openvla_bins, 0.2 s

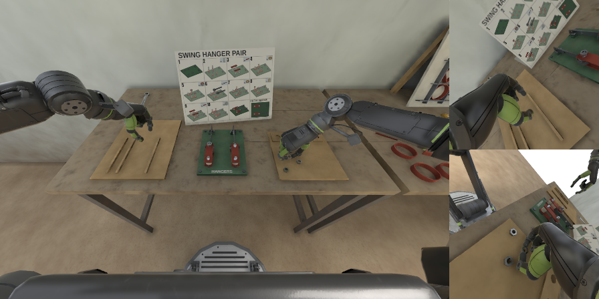R 239 33 565, 1 63 78, -97 20 -15, 5, tips 18 32 106, 19 60 108, 7 43 69, -10 40 61, -21 40 55. L -267 -56 503, 0 64 76, -26 74 -62, 22, tips 15 -21 124, 15 -72 125, 7 -44 74, -10 -40 66, -21 -39 59. Base. Head 0 50. Camera 463, 0 -64 -77

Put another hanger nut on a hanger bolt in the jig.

128 127 126 128 128 128 0 128 128 128 128 128 128 128 128 127 128 128 127 128 128 127 128 128 128 128 128 128 56 128 128 128 128 128 128 128 128 128 128 128 128 128 128 128 128 128 128 128 128
